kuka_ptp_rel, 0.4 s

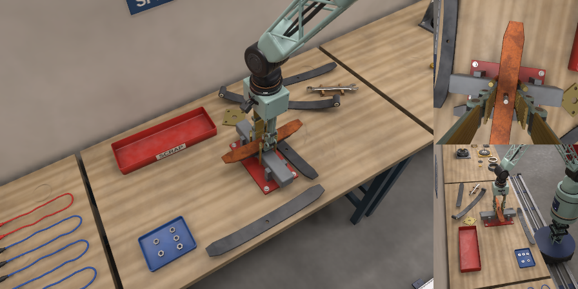R joints -12 37 107 0 36 -77, 751 153 132, 0 0 -100, 100 -1 0, 44. Torso joints 158. Base. Camera 224 538 960, 57 -23 -79, -48 -87 -9

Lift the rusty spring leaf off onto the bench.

PTP_REL {A1 0.01, A2 -1.14, A3 -0.40, A4 0.00, A5 1.52, A6 -0.02}
GRIP(34.8)
